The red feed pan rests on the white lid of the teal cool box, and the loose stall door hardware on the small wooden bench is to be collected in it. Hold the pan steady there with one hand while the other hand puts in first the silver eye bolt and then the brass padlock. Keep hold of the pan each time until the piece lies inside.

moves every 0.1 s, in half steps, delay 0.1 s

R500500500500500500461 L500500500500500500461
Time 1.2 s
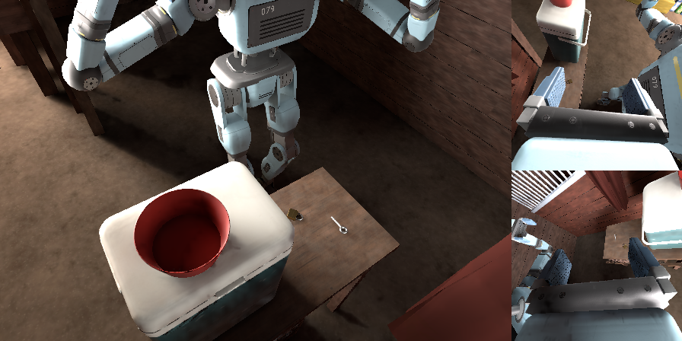C550 R466575448579541455439542433094e381642453 L581580483426547453444496583094e657645533

R498514488 L490508486502494500500
R497534470 L477520461504486502500
R493552450 L466530439504480504500
R490562438 L458536423506474504500
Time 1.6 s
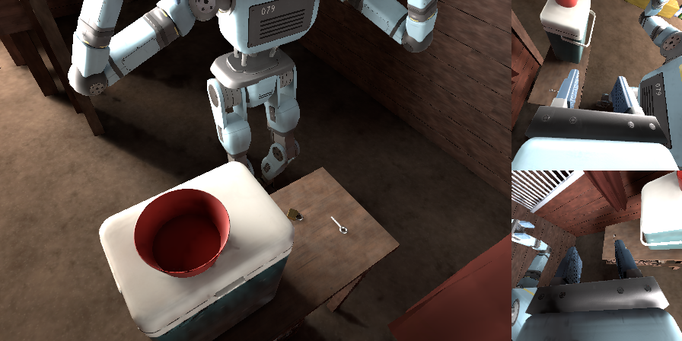C550 R465581442579541455439542432055e384652454 L576584475430547447437493577055e655646530

R490566434 L454540419506472504500e469506469
R490568432 L452540419506470504500e463508465
R490568430500502502500 L452542419506468504500e459506463
R490564428502506502500 L452542417506468504500
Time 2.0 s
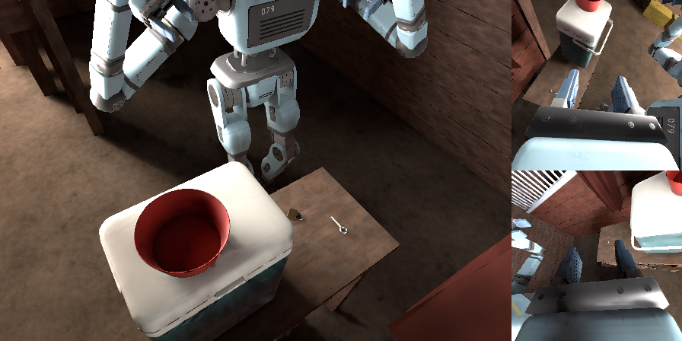C550 R463596427579541455439542433055e391670461 L566593457442548435421487561055e647647523

R488564424506514504500 L454542417506470504500
R486564420510522508500 L454542417506470504500
R486560418512528510500 L454542417506468504500
R486558418512530510500 L452542419506468504500
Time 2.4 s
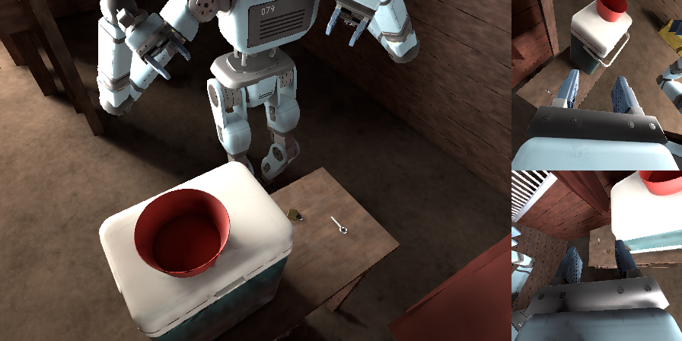C550 R461609411571547448430543443055e392675465 L557602440455550426411483543055e639648517

R484554416512532510500 L452542419508470504500
R482552414512532510500 L454542417508470504500
R482548410512530510500 L454542417506468504500
R482544410512530510500 L452542419506468504500e439480462
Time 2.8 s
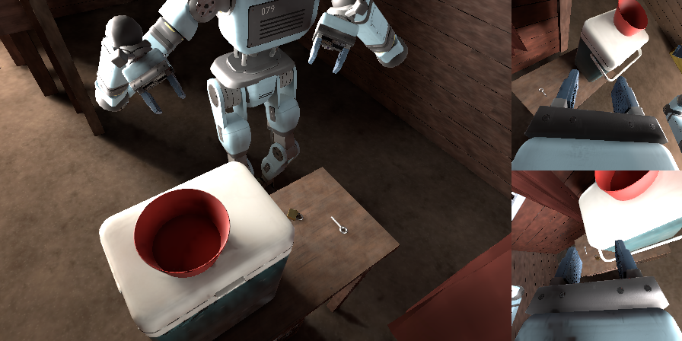C550 R457623390552559438415541467055e388671466 L545613420473554420404477517055e622647506

R482538410510530510500 L452542419504474504500e461448465
R482534408510530510500 L452542419504480502500e473424467
R484528406512530510500 L452542421502488502500e471418469
R484524404512530510500 L450542421e463420471
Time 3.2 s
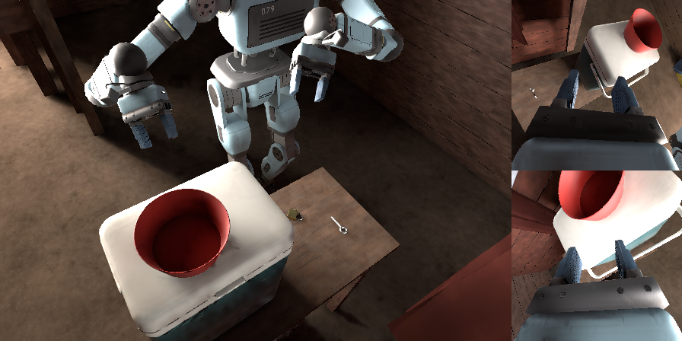C550 R453632369532568434407535491055e385660459 L534622402485555418403475501055e614632498

R482516408510530510500 L454538423e451440475
R482510414510528508500 L456536427e435466476
R484504428508524506500 L462532437e438468480
R486500440506520506500 L467526447e442476484
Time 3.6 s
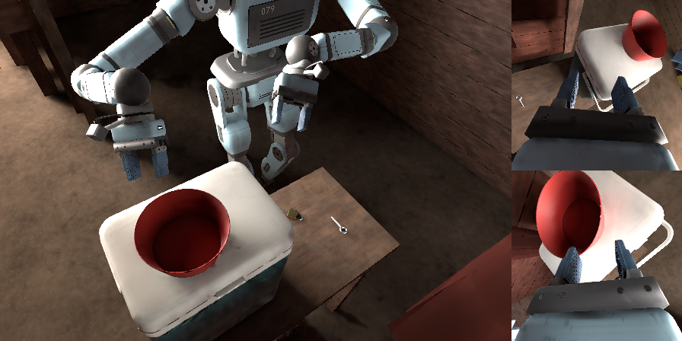C550 R450635352516575435405529510055e385648451 L525630387485556418403475501055e604624494

R489496456504514504500e521478469 L477518461
R493496470502510502500 L485512476
R494496484502506502500 L492506488
R498496494 L496502496
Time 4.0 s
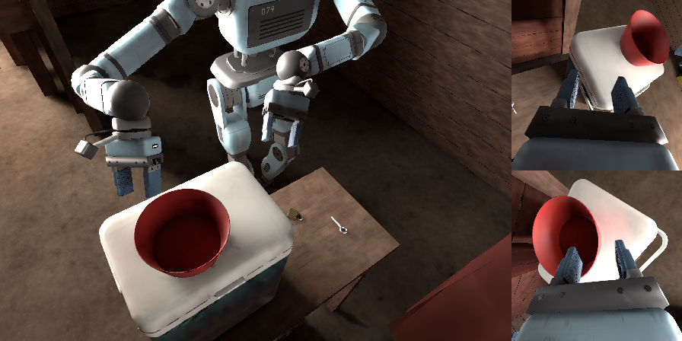C550 R448636343507578437406525521055e391644443 L520634380484555418403475501055e593621491

L500500498
hold
hold
R500508492
R503524478
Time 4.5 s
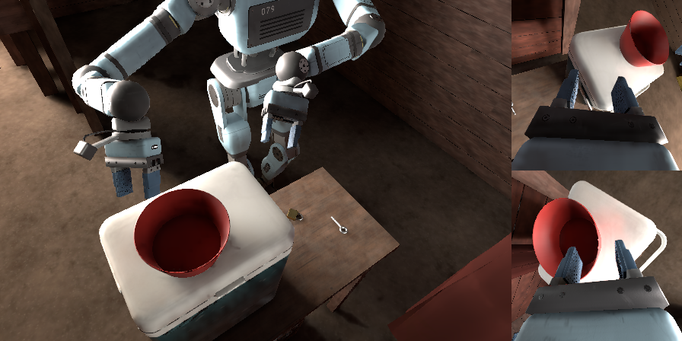C550 R448635343507577437406525521055e391644443 L520634379484555418403475501055e593621491

R503536468
R503540464
R503538466
R503532472
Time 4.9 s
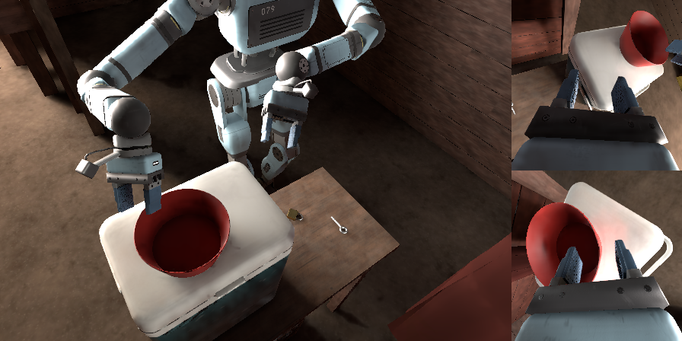C550 R449643335507578437406525521055e395648441 L520634379484555418403475501055e593621491

R501524480
R500518486
R500510492
hold
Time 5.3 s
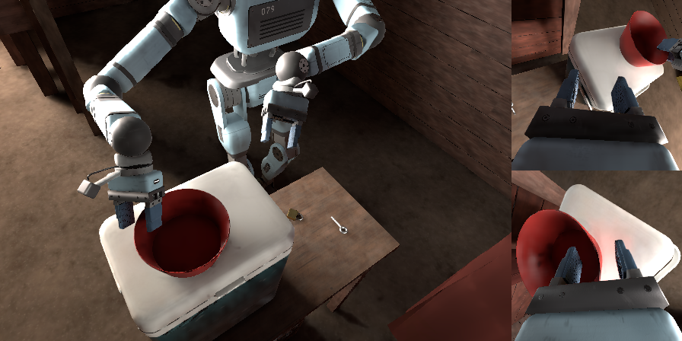C550 R449649331507577437406525521055e398650440 L520634379484555418403475501055e593621491

R500500500
hold
R500500500500500500460
R500500500500500500460
R500500500500500500460
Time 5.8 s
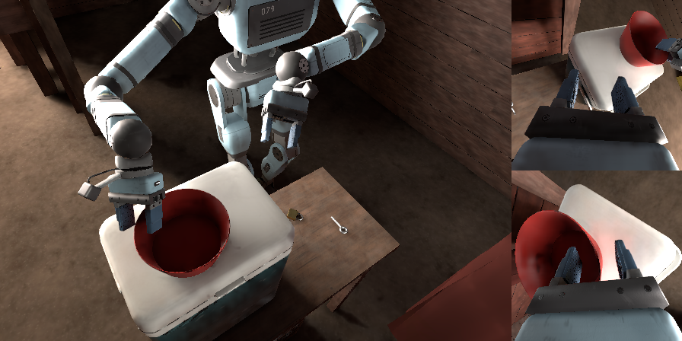C550 R449649331507577437406525521043e398650440 L520634379484555418403475501055e593621491

R500500500500500500460
R500500500500500500479
hold
hold
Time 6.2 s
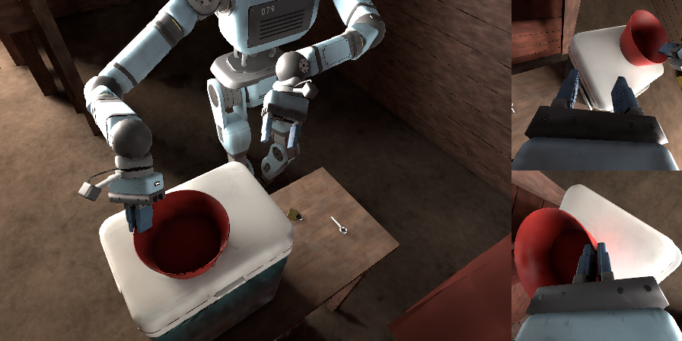C550 R449649331506577437405525521008e398650440 L520634379484555418403475501055e593621491

R504500508
R511500522
R517498534
R521498545
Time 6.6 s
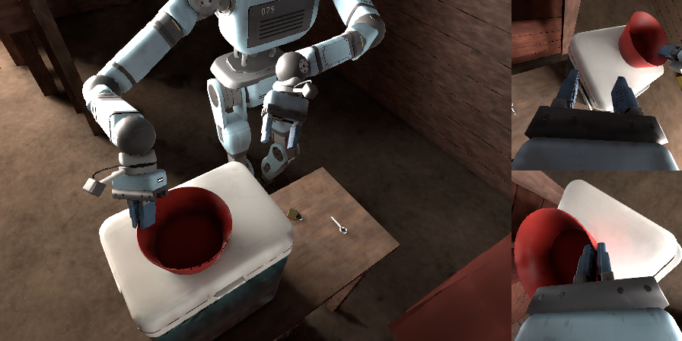C550 R451649335506577437405525521008e396649441 L520634379484555418403475501055e593621491

R527498553
R530498561
R534498569e481502520
R536498573
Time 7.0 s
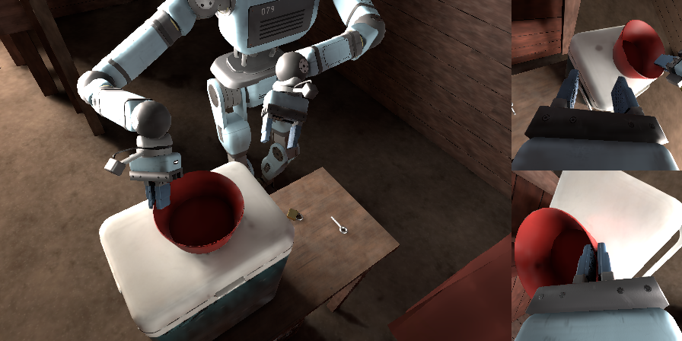C550 R458648349506577437405525521008e391649446 L520634379484555418403475501055e593621491

R538500575
R538500575
R538498575
R538498573
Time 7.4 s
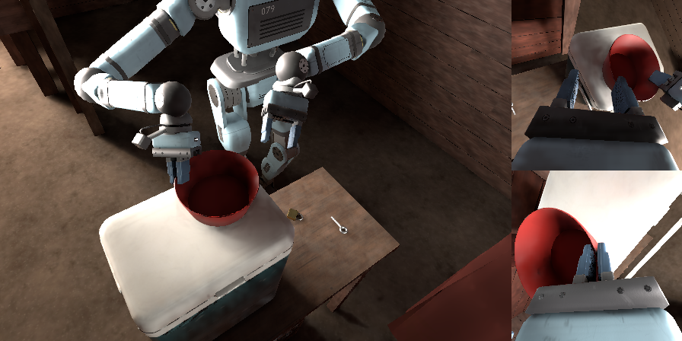C550 R465649364506577437405525521008e388649449 L520634379484555418403475501055e593621491

R534500567
R530500561
R527500553 L500512500
R523500543 L500530500
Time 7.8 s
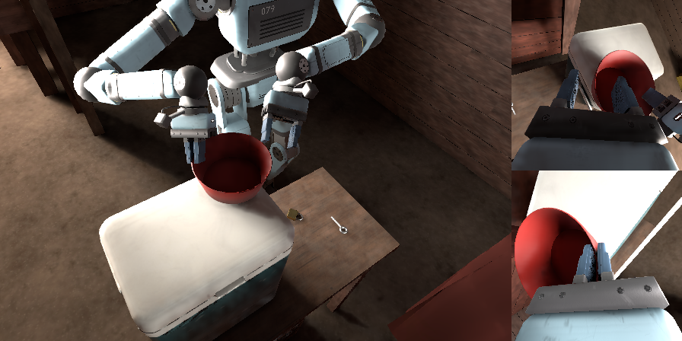C550 R473648379506577437405525521008e387650450 L520635379484555418403475501055e593622491

R517500532 L500540500
R513500524 L500542500
R508500514 L500536500
L500526500
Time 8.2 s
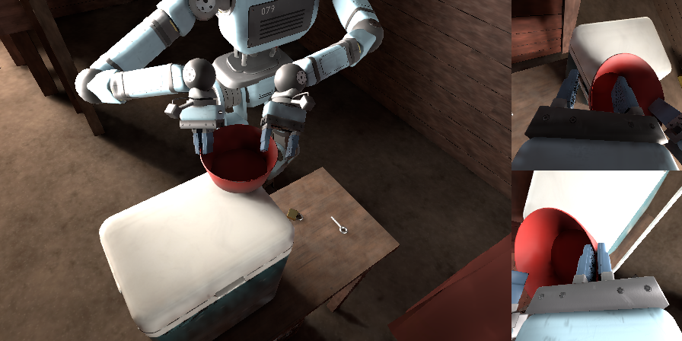C550 R476649385506577437405525521008e388651450 L520643379484555418403475501055e593626492

R500500500 L500516500
hold
hold
L500500500500498500460
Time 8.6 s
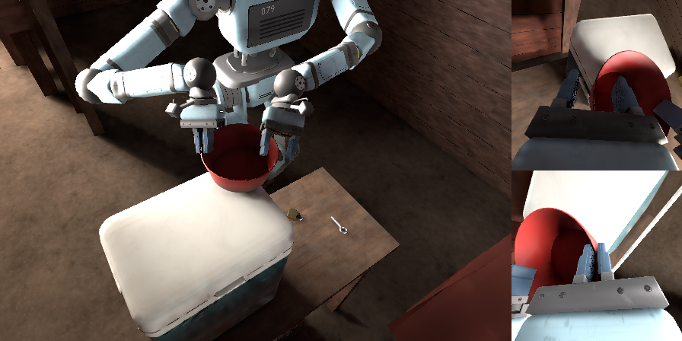C550 R476649385506577437405525521008e388651450 L520645379484555418403475501055e593628492

L500500500500498500460
L500500500500500500460
L500498500500500500461
hold
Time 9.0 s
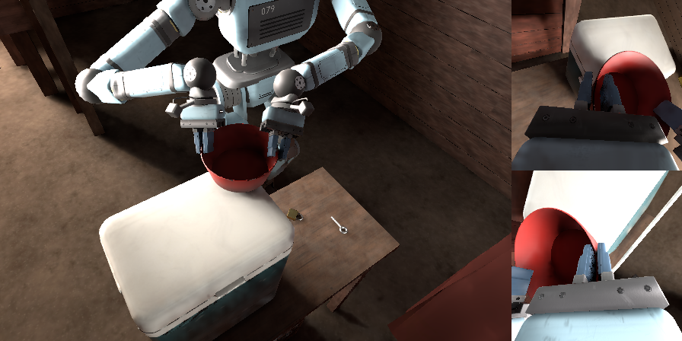C550 R476649385507577437405525521008e388651450 L520645379485555418403475501015e593628492

hold
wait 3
L498500500500502500500
hold
hold
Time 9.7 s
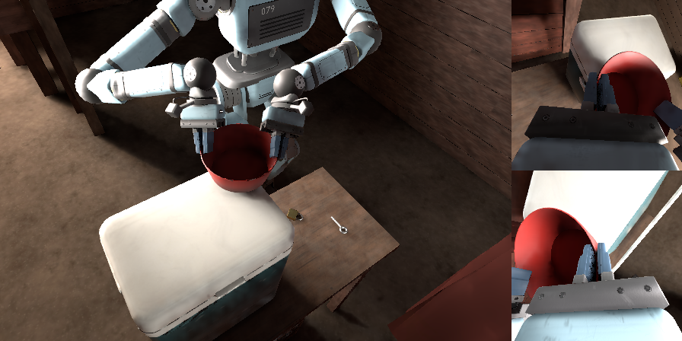C550 R476649385506577437406525521008e388651450 L520645379485555418403475501005e593627492

R500500500500500500540
R500500500500500500540
R502500500500500500540
R502500500500500500540
R500500500500500500524
hold
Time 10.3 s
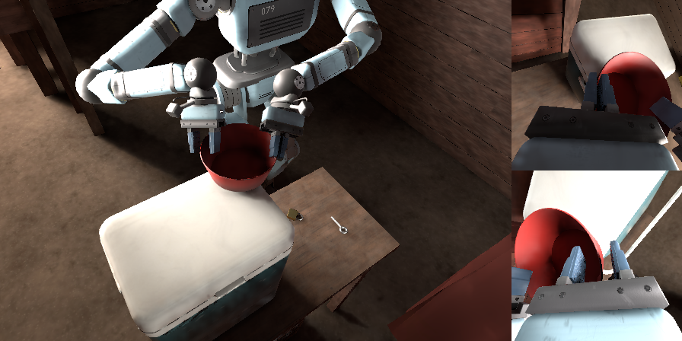C550 R476649385506577437406525521048e388651450 L520645379485555418403475501005e592627492

R498494504
R495472520
R489452536
R475450551e476478515
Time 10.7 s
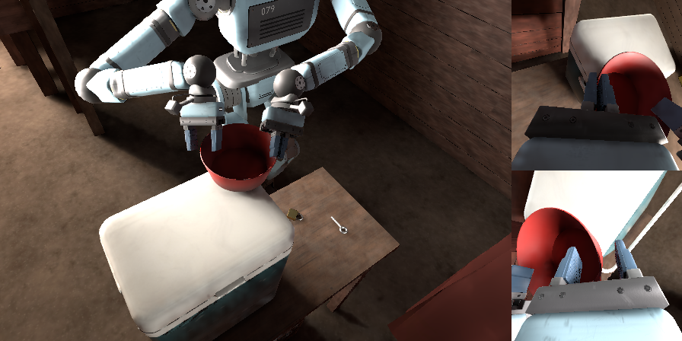C550 R475644388506577437406525521055e386648450 L520645379485556418403475501005e593627492

R463462557500496500500e469504535 L500500502
R453492547500484500500e480558560
R449522533500472502500
R455550531500468504500
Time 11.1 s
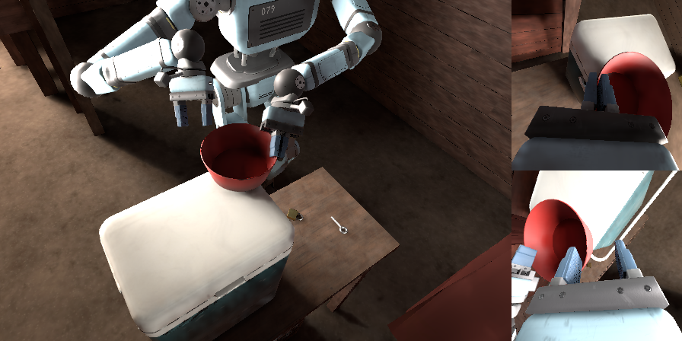C550 R467639399512577437404525513055e382658462 L520645379485555418403475501005e593628492

R471566535498466504500
R493570542498464504500
R511570546498464504500
R525570549498464504500
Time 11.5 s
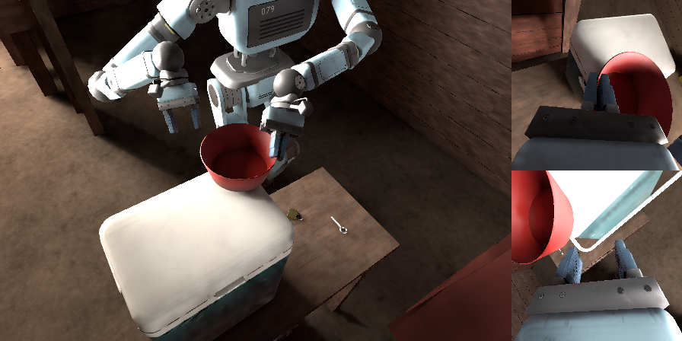C550 R462653407526577441404522486055e381675483 L520645379485555418403475501005e593628492

R533568549500464504500
R537562547500464502500
R541560547500464502500
R543556549498464504500
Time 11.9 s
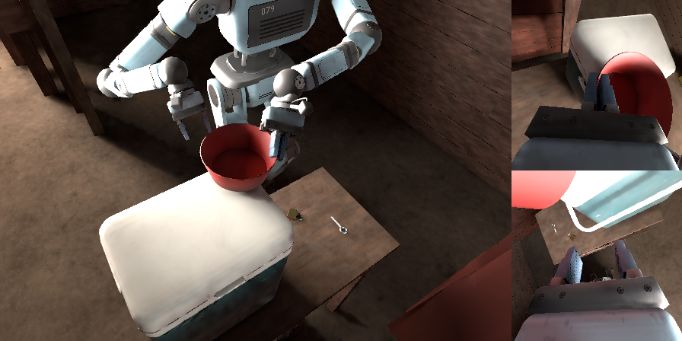C550 R468666417538577449409520463055e381679493 L520645379485555418403475501005e593628492

R545554549498464504500
R545552547500464502500
R547550545500464502500e490490506
R549548543500464502500
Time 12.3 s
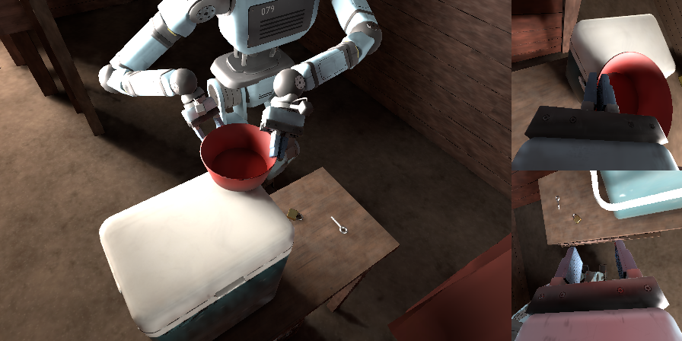C550 R480680429550577462425517436055e379679500 L520645379485555418403475501005e593628492

R551548541500464504500
R553550535498464504500
R555550531498464502500
R559548526500464502500
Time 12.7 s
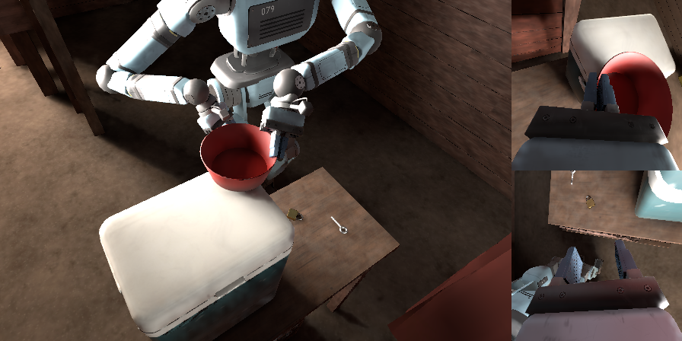C550 R490690437556579474442514419055e379678496 L520645379485555418403475501005e593628492

R562548520500464502500
R570552512498478502500
R578558504496496502500
R584558498496504502500
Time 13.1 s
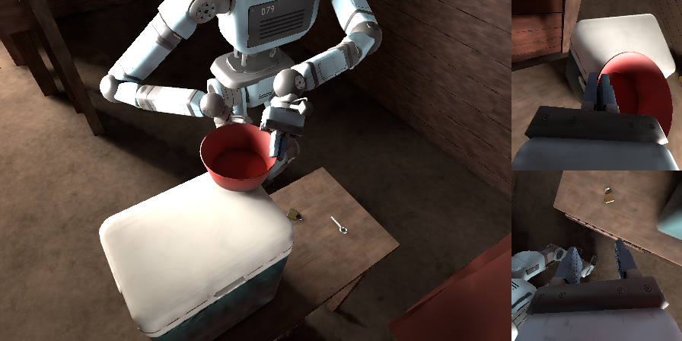C550 R506703442559579486463512408055e391687486 L520645379485556418403475501005e593628492

R586558492496506502500
R586556486496508502500
R588556482496508502500
R589554476496508500500
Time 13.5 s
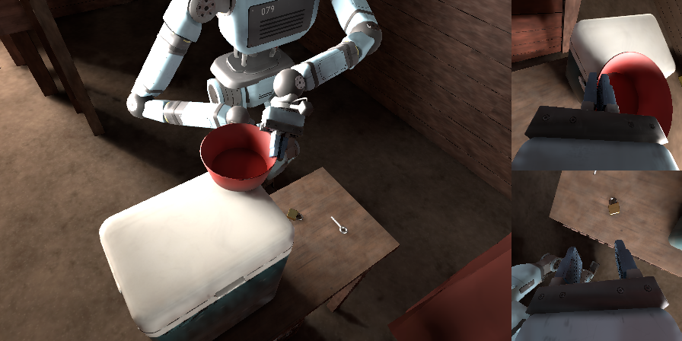C550 R526716440557580481458508409055e412701486 L520645379485556418403475501005e593628492

R587552472496508500500
R585550470496508502500
R585550466496508502500
R587550464496508502500
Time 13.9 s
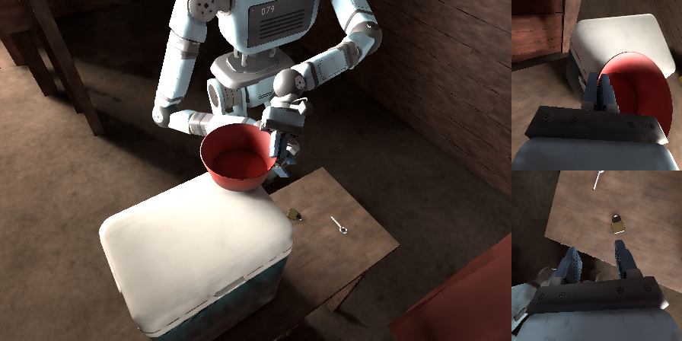C550 R545728434555580476454505412055e432710484 L520645379485555418403475501005e593628492

R585548462496508502500
R583546458496508500500
R583544458496508500500e575492454
R577540458496506502500e554472419
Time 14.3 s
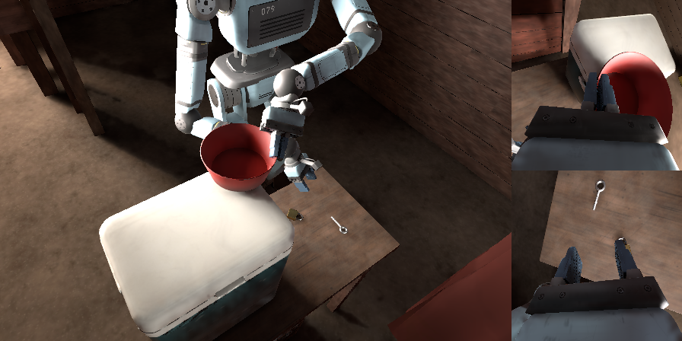C550 R565739426553579471449502414055e452711479 L520645379485555418403475501005e593628492

R567536458496506502500e548464415
R555532465e547476447
R543524473e547488477
R533516479
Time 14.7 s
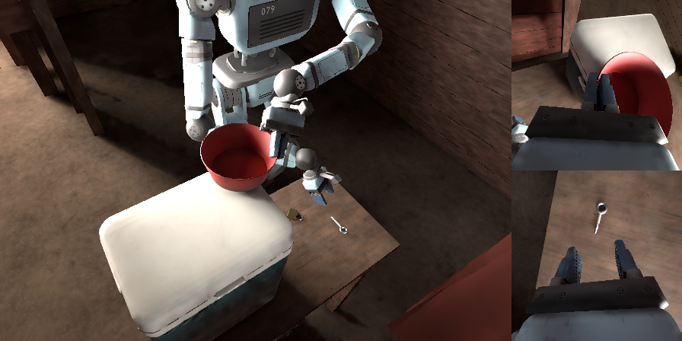C550 R578746419551579467447499415055e460706467 L520645379484556418403475501005e593628492

R522510485
R510506492
R504502496
hold
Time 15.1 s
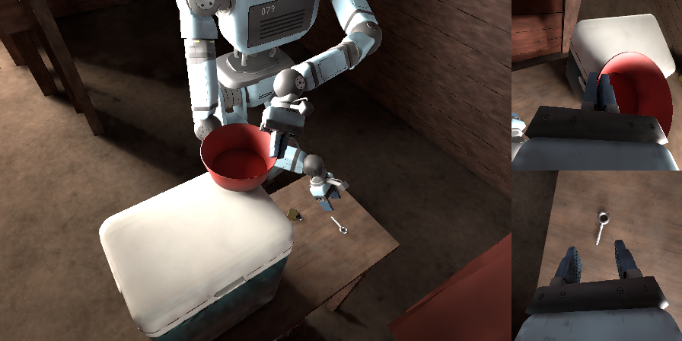C550 R584749415551579467446500416055e467705466 L520645379485555418403475501005e593628492

hold
R510514490500500500510
R523532479
R533544473
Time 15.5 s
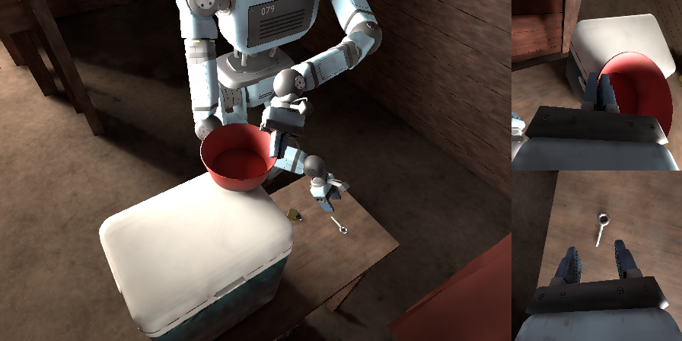C550 R585751414551579467447500416055e470704465 L520645379485555418403475501005e593628492

R535550471
R533548473
R529546477
R520544483
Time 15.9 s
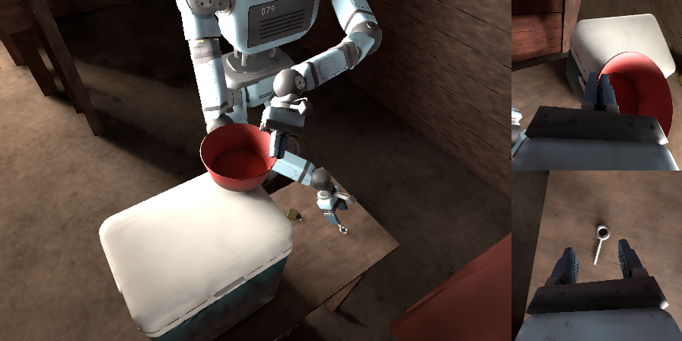C550 R593762407551579467447500416065e482701464 L520645379485555418403475501005e593628492

R514536486
R510526492
R506518494
R502510498
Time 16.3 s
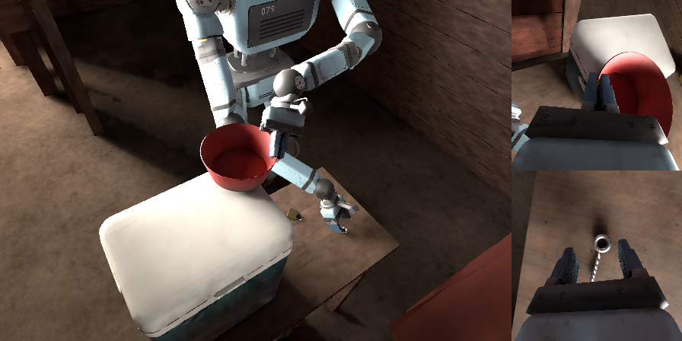C550 R596769405551579467447500416065e489699464 L520645379485555418403475501005e593628492

hold
hold
hold
R500500500500500500460
R500500500500500500460
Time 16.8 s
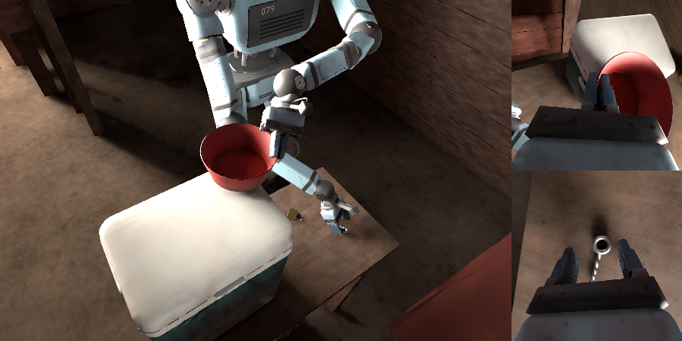C550 R596770405551579467447500415065e489699464 L520645379485555418403475501005e593628492

R500500500500500500460
R500500500500500500460
R500500500500500500473
hold
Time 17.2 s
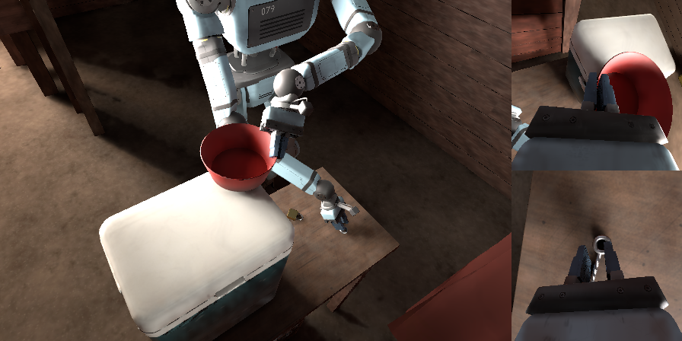C550 R596770405552579467447500415010e489699464 L520645379485555418403475501005e593628492

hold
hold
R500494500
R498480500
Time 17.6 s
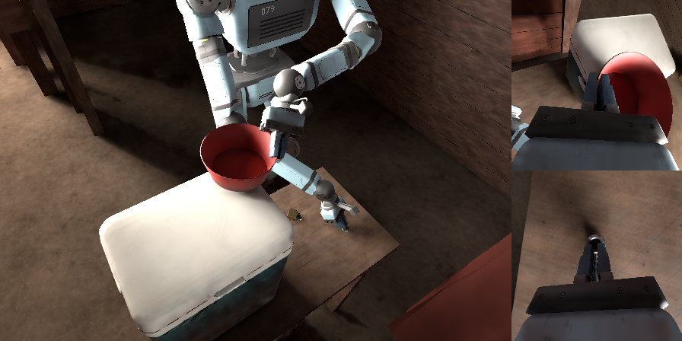C550 R596769405551579468447500415007e489699464 L520645379485555418403475501005e593628492

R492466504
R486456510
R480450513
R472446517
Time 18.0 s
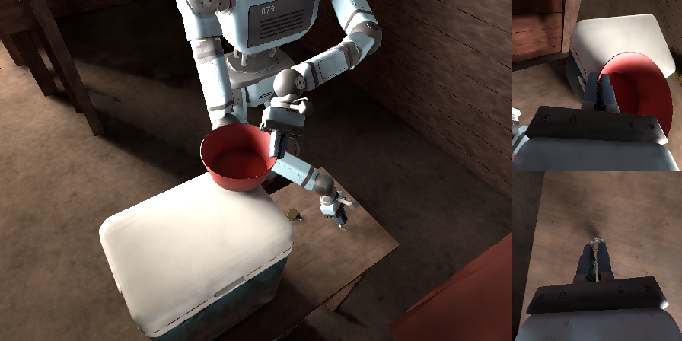C550 R593760407551579467447500415002e481701463 L520645379485555418403475501005e593628492

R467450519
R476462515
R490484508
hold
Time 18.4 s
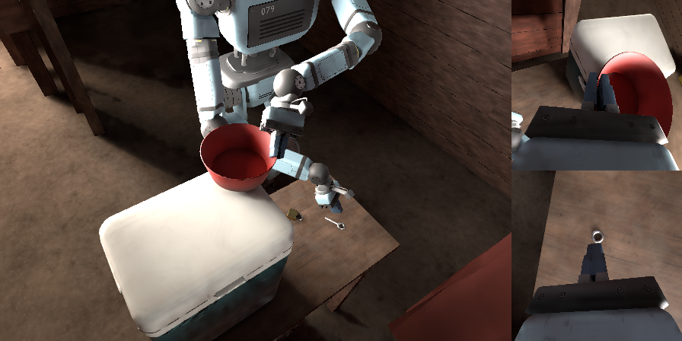C550 R588752410551579467446500416000e472703463 L520645379485555418403475501005e593628492

R500500500500500500540
R500500500500500500540
R500500500500500500540
R500500500500500500540
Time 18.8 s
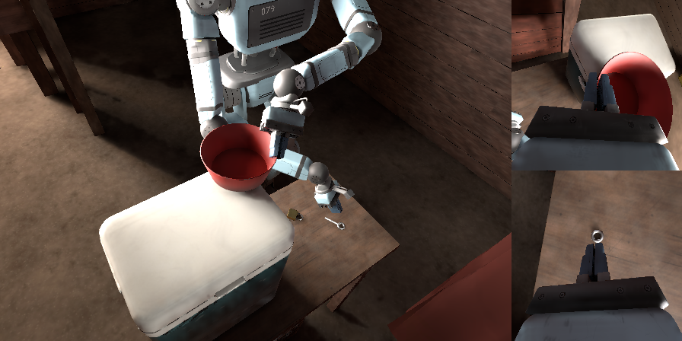C550 R588752410551579467446500416012e472703463 L520645379485555418403475501005e593628492

R500500500500500500540
R500500500500500500524
hold
hold
